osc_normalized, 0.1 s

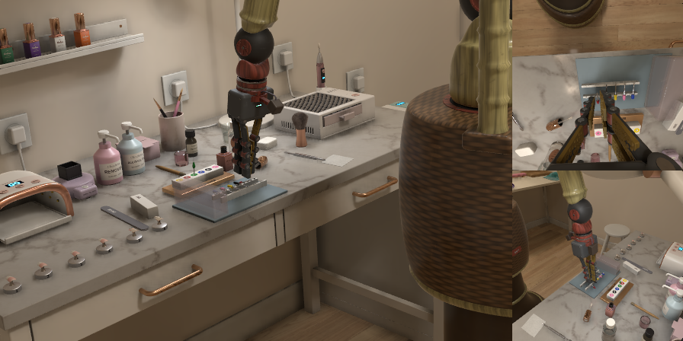R 583 8 56, 16 0 -99, 24 97 4, 11. Camera -446 1439 676, 54 -77 -34, -83 -55 -7

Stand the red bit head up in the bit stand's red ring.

[-0.002, 0.000, -0.013, 0.000, 0.000, 0.000, 0.84]
